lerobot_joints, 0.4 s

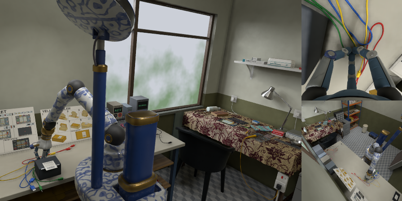R joints -24 48 3 100 13 21 19, 520 258 31, 13 19 -97, 99 -10 11, 3, tips 0 -9 147, 8 5 147, -8 5 146. Torso joints 529. Base. Camera -875 545 818, 75 -61 -26, -61 -79 9
{"j1.pos": -23.8, "j2.pos": 47.5, "j3.pos": 3.0, "j4.pos": 100.1, "j5.pos": 12.8, "j6.pos": 21.4, "j7.pos": 19.3, "grip.pos": 2, "thumb_x.pos": 0.0, "thumb_y.pos": -9.4, "thumb_z.pos": 146.8, "index_x.pos": 8.2, "index_y.pos": 4.6, "index_z.pos": 146.6, "middle_x.pos": -8.2, "middle_y.pos": 4.7, "middle_z.pos": 146.4, "t1.pos": 529.0, "forward.pos": 0.0, "left.pos": 0.0, "turn_left.pos": 0.0}

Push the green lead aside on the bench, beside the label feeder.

{"j1.pos": -23.6, "j2.pos": 49.3, "j3.pos": 3.3, "j4.pos": 99.9, "j5.pos": 12.9, "j6.pos": 19.9, "j7.pos": 19.0, "grip.pos": 2, "thumb_x.pos": 0.0, "thumb_y.pos": -9.3, "thumb_z.pos": 146.8, "index_x.pos": 8.2, "index_y.pos": 4.7, "index_z.pos": 146.3, "middle_x.pos": -8.2, "middle_y.pos": 4.3, "middle_z.pos": 146.6, "t1.pos": 529.0, "forward.pos": 0.1, "left.pos": 0.2, "turn_left.pos": 0.0}
